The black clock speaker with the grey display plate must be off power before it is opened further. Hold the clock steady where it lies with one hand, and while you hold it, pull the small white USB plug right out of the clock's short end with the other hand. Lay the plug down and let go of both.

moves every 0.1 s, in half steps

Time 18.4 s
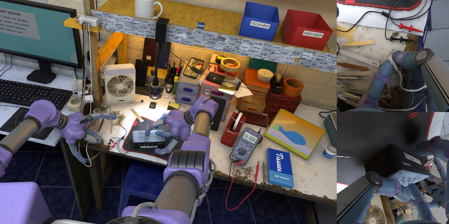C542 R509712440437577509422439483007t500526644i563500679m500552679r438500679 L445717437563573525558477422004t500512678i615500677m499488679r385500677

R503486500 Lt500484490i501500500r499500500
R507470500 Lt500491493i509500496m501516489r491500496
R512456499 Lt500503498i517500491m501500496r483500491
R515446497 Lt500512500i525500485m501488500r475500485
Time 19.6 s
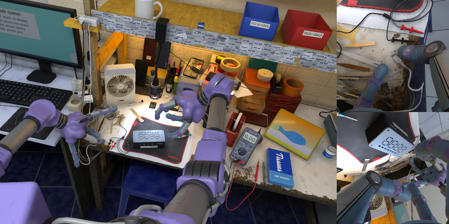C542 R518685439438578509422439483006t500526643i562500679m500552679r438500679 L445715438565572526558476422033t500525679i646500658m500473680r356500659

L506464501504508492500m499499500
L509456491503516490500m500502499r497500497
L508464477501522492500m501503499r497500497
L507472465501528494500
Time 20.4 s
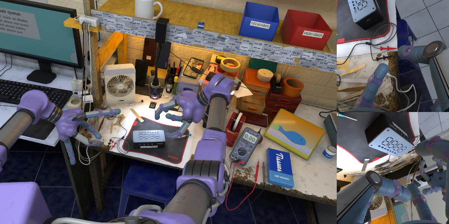C542 R518685439438578509422439483006t500526643i562500679m500552679r438500679 L447704424574568502525476406030t500525679i646500657m500475679r357500660

L491496457498530501500
L490498463498526501500
L491498470498520501500
L492498479498516501500
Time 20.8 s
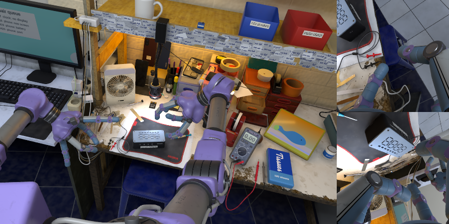C542 R518685439438578509422439483007t500526644i562500679m500552679r438500679 L445703416572568490509476403030t500525679i646500657m500475679r357500660

L496500488
hold
hold
L500500500
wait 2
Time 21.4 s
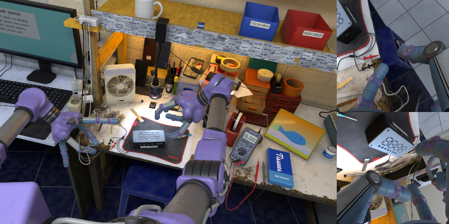C542 R518685439438578509422439483006t500526643i562500679m500552679r438500679 L445703415572568488507475403030t500525679i646500657m500475679r357500660

hold
hold
hold
hold
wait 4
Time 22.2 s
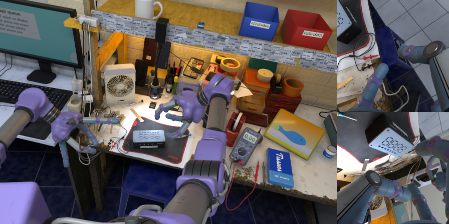C542 R518685439438578509422439483006t500526643i562500679m500552679r438500679 L445703415572568488507475403030t500525679i646500657m500475679r357500660

hold
hold
hold
hold
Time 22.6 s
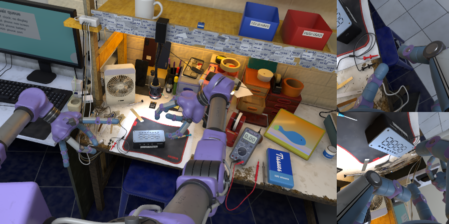C542 R518685439438578509422439483006t500526644i562500679m500552679r438500679 L445703415572568488507475403030t500525679i646500657m500475679r357500660

done
